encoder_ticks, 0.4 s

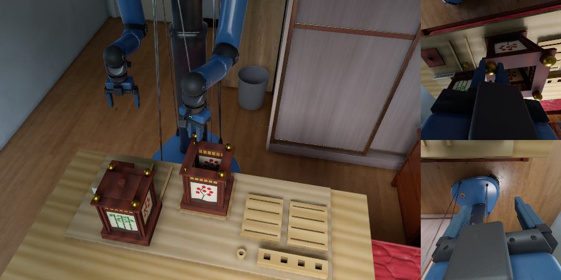R joints 2 -19 128 0 -109 -3, 310 -225 984, 0 0 -100, 0 -100 0, 94. L joints -19 17 95 0 -112 168, 505 70 1018, 0 0 -100, 51 86 0, 23. Torso joints 827. Base. Camera 1407 152 1940, -69 -2 -72, -3 100 0
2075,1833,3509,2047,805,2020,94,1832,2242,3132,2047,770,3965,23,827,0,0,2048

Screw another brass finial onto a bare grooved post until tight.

2075,1833,3510,2047,805,2020,94,1830,2258,3099,2047,787,3966,0,827,0,0,2048
